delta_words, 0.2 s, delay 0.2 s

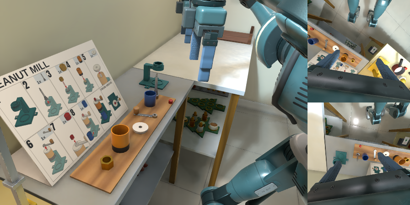R 130 221 862, 0 100 0, 0 0 -100, 110. L 107 182 473, 0 100 0, 0 0 -100, 110. Base. Camera 523, 3 52 86, 100 -5 0

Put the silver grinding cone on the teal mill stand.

R down 3 away 5 tipnear 1 cw 1 B500500500
